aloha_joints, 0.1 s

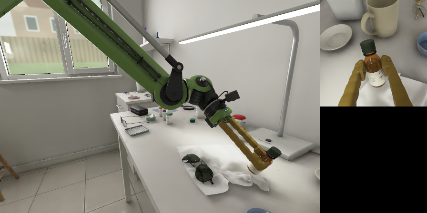R joints 59 54 134 -46 68 -109, 384 -886 63, -39 -67 -64, -87 50 0, 27. Torso joints 184. Camera -12 -766 293, 91 34 -24, 34 -94 -4
[1.022, 0.951, 2.336, -0.807, 1.186, -1.903, 0.28, 0.184]

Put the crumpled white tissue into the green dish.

[0.990, 0.988, 2.378, -0.968, 1.210, -1.802, 0.22, 0.184]
